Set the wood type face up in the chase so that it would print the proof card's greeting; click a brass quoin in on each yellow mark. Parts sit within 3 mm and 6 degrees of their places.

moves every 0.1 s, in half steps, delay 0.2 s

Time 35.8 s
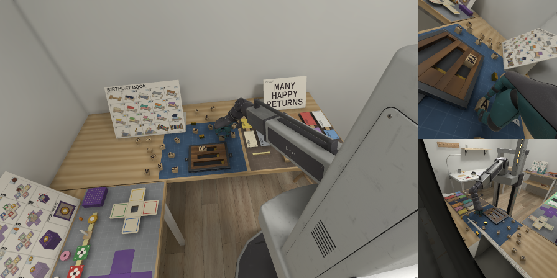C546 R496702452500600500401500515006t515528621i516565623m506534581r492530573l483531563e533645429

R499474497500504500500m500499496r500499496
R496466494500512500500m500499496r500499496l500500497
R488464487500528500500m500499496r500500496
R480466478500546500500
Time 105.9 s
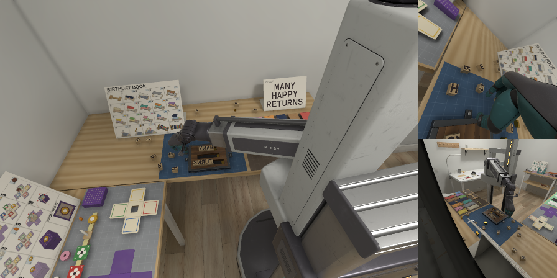C546 R442686416509598517407502538020t515521622i515575623m506536587r492531579l482532570e487631391

R411508524484422503500
R414516523485426501500
R418522522485430499500
R430524518488440498500
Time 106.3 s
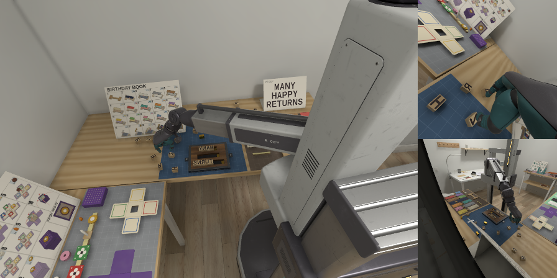C546 R421687420500600510402502479020t515521622i515575623m506536587r492531579l482532570e470633413

R447524513490454499500
R467518510494472500500
R485510507496486499500
R497504503
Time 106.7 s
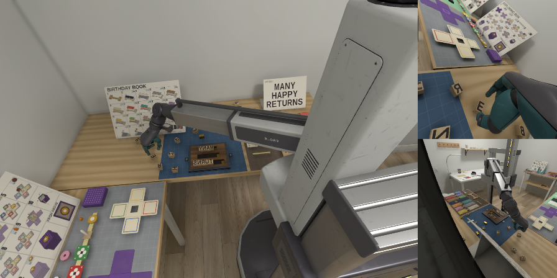C546 R406693423500600501421501439020t515521622i515575623m506536587r492531579l482532570e448638430

hold
hold
hold
R499506502
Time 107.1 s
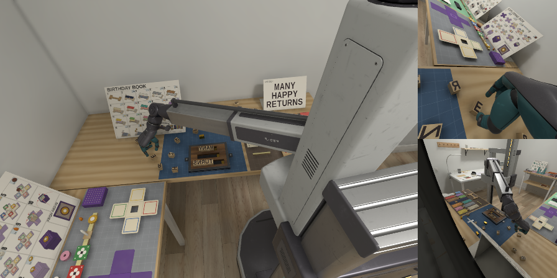C546 R404694423500600500425500434020t515521622i515575623m506536587r492531579l482532570e444640432

R500514500
R500518500
R500522500t500501500
R500524500t500505500i499497500
